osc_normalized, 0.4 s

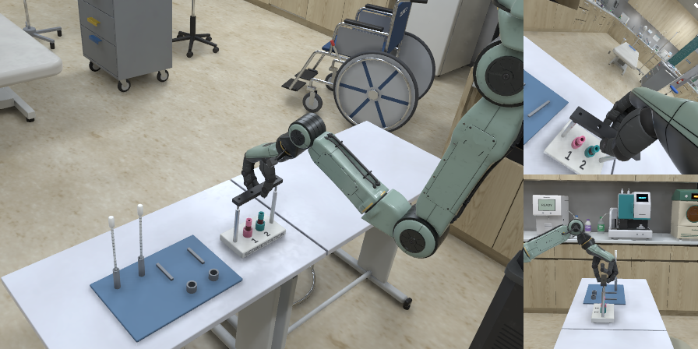R 582 58 910, -1 -1 -100, 100 -5 0, 22, tips 19 34 149, 31 75 151, 8 76 149, -13 50 71. Camera -179 942 1742, 54 -63 -56, -71 -69 9

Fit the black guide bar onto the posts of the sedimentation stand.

[0.000, -0.006, -0.090, 0.055, -0.007, -0.055, 0.87, 0.000, 0.000, 0.000, 0.000, 0.000, 0.000, 0.000, 0.000, 0.000, 0.000, 0.000, 0.000]
